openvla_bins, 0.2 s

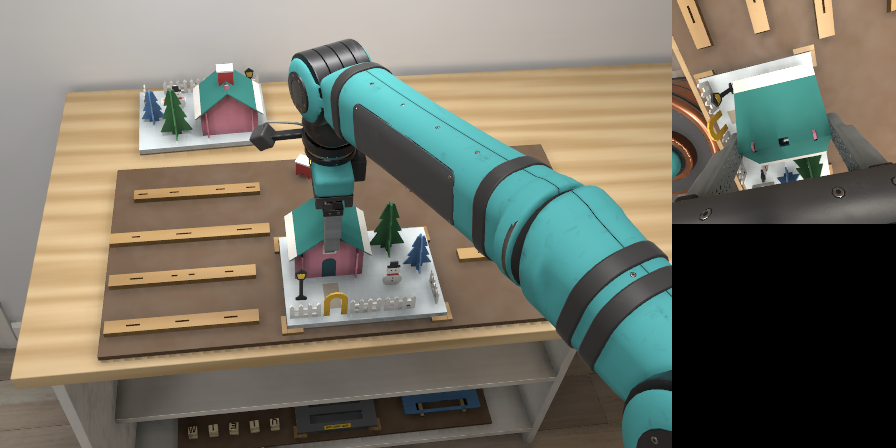R -11 -10 1002, -3 68 73, -12 -73 67, 84. Camera 841, 3 -68 -73

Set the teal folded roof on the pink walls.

128 130 130 128 128 128 192
